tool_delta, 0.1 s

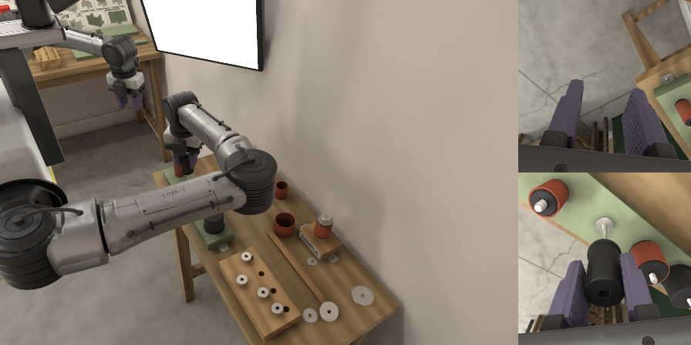R -164 693 796, 0 100 0, 98 0 -18, 31. L -366 653 1007, 0 100 0, 97 0 -24, 39. Base. Camera 842, 4 67 74, 100 -6 0

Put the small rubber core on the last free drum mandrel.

R501500502500500500495 L500500500 B500500500
